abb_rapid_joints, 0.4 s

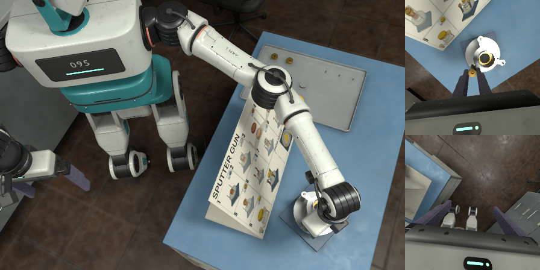R joints 117 24 -93 92 -65 97 -111, 433 -80 358, 0 0 -100, 0 -100 0, 128. L joints 80 49 -76 36 -99 88 -165, 552 554 136, 0 0 -100, -49 87 0, 24. Torso joints 337. Base. Camera 726 337 1127, -44 -6 -89, 9 99 -12
T_ROB_R: MoveAbsJ [116.6,24.2,-92.7,92.4,-65.3,97.1,-110.8], vmax, fine, tool0;
T_ROB_R: g_MoveTo 128.0;
T_ROB_L: MoveAbsJ [79.6,49.1,-75.8,35.6,-98.9,88.0,-164.6], vmax, fine, tool0;
T_ROB_L: g_MoveTo 23.7;
Set_torso [337.0];
Set_base [0.0,0.0,0.0];

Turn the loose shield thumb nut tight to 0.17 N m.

T_ROB_L: MoveAbsJ [79.5,48.9,-75.8,35.3,-98.7,87.9,-166.0], vmax, fine, tool0;
T_ROB_L: g_MoveTo 38.7;
